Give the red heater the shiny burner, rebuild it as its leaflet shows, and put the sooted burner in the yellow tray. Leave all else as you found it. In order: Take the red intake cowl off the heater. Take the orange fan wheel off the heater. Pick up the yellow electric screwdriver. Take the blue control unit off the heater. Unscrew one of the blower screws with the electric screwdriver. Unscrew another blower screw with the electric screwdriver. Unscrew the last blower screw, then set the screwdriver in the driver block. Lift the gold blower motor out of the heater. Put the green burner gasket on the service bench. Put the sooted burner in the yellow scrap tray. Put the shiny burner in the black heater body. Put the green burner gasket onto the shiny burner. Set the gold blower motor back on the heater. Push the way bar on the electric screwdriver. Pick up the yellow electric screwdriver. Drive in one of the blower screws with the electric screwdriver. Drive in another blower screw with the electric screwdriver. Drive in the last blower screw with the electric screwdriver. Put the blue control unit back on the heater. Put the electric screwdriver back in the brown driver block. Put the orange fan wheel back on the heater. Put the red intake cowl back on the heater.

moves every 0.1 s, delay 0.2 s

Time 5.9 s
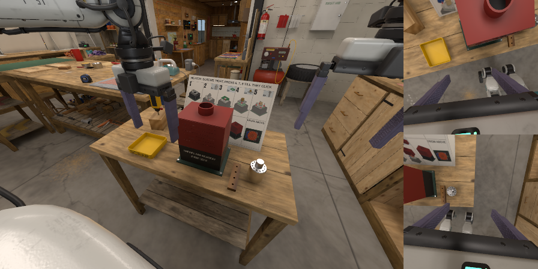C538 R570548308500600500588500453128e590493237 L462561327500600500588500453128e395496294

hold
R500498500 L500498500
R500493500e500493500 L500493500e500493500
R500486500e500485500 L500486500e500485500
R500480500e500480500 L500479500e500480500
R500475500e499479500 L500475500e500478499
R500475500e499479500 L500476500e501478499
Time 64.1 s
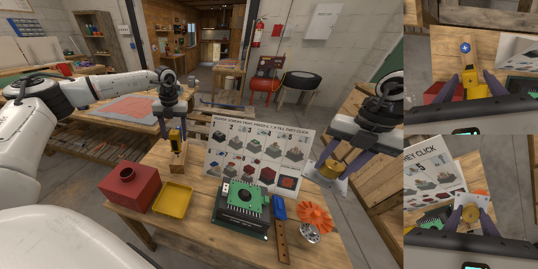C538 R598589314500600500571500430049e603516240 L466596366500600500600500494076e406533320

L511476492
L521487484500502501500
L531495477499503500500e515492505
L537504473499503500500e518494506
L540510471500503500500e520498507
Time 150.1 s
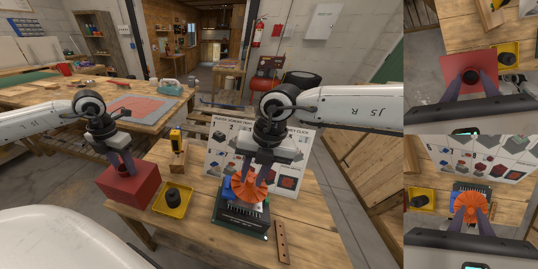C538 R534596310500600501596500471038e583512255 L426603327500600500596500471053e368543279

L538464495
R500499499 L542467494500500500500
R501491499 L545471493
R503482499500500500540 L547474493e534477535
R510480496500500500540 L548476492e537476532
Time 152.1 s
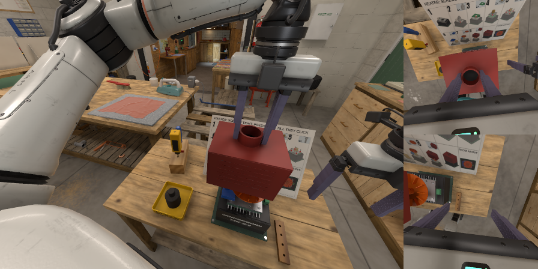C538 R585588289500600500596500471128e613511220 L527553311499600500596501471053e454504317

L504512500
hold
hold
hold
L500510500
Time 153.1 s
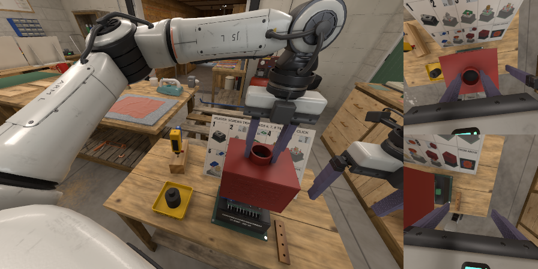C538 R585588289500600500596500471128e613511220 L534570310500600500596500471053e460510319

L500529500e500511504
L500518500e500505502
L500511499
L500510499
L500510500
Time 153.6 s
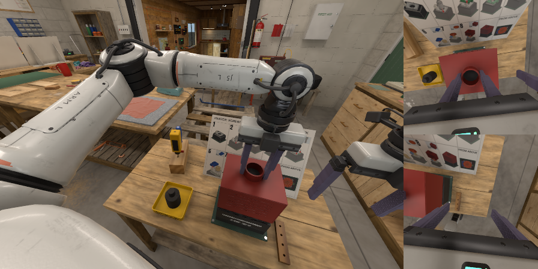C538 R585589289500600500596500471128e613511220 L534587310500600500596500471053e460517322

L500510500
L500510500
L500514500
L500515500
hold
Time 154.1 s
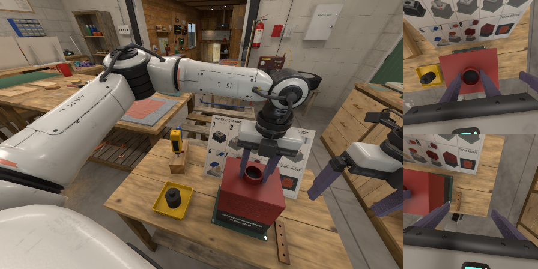C538 R585589289500600500596500471128e614512221 L535590310500600501596500471053e461520323

hold
L500509500
L500505500
L500501500
L500497500
hold
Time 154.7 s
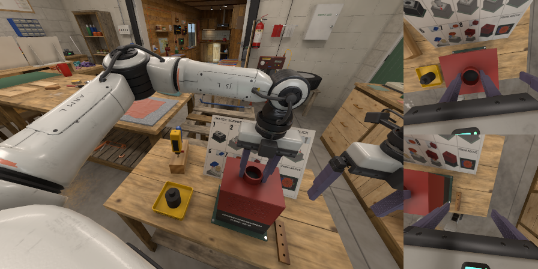C538 R585589289500600500596500471128e614512220 L534590310500600501596500471053e460519323

L500496500
hold
hold
L500497500499500500526
hold
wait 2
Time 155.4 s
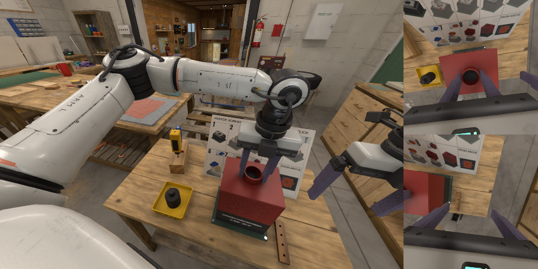C538 R585588289500600500596500471128e613511220 L534590310500600500596500471053e460519323

hold
R500500500
L500495500
L500484500
L497475499
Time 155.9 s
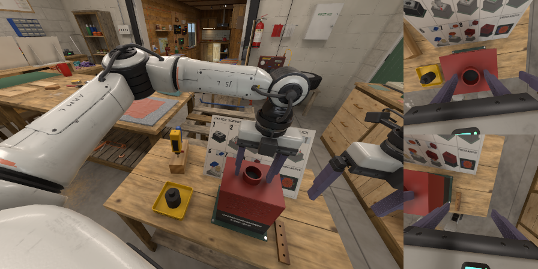C538 R585589289500600500596500471128e613511220 L534589310500600500596500471079e460519323

L492472499
L483474500500500501540
L471477500500500500540e473487500
L467483499500500500540
L472488500500500500540
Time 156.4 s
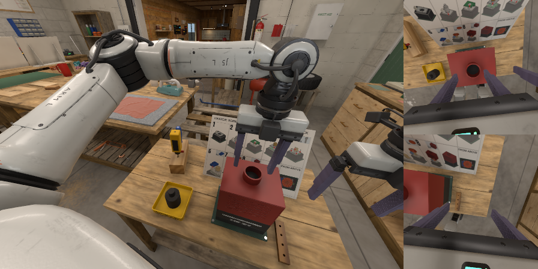C538 R585589289500600500596500471128e613511220 L530577310500600500596500471079e456514322

L482494500500500501525
L493498500
hold
hold
hold
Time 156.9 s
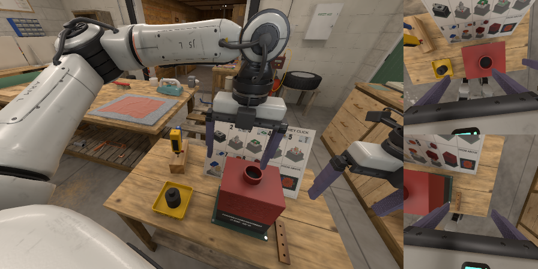C538 R585588289500600500596500471128e613511220 L518571310500600500596500471127e445511322

hold
hold
L500500500
hold
hold
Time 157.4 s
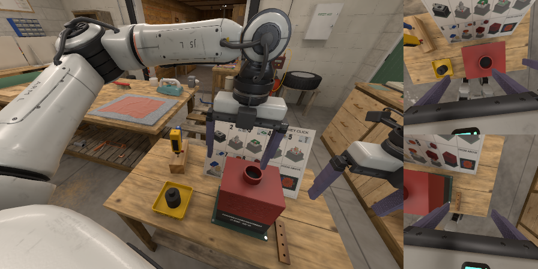C538 R585588289500600500596500471128e613511220 L519571310500600500596500471127e445511322

hold
hold
hold
hold
hold
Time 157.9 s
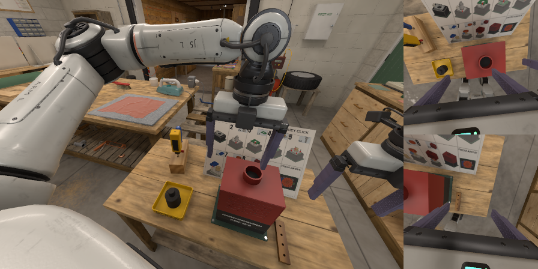C538 R585588289500600500596500471128e613511220 L519571310500600500596500471127e445511322

done
